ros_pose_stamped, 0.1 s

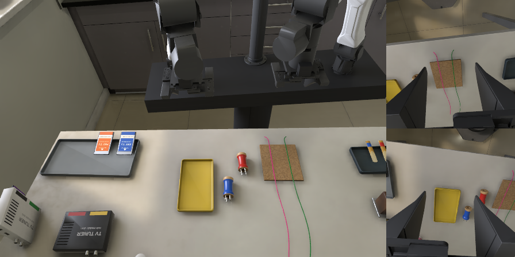R 318 -239 220, -3 1 -100, 2 100 1, 75. L 273 46 183, 5 0 -100, 7 100 1, 75. Camera 870 -182 671, -67 -8 -74, -1 100 -10
right_pose: {position: {x: 0.3175, y: -0.2385, z: 0.2201}, orientation: {x: -0.012, y: -1.000, z: -0.005, w: 0.014}}
right_gripper: {position: 0.0750}
left_pose: {position: {x: 0.2727, y: 0.0458, z: 0.1834}, orientation: {x: 0.034, y: 0.999, z: 0.003, w: 0.026}}
left_gripper: {position: 0.0750}

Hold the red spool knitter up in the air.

idle: true
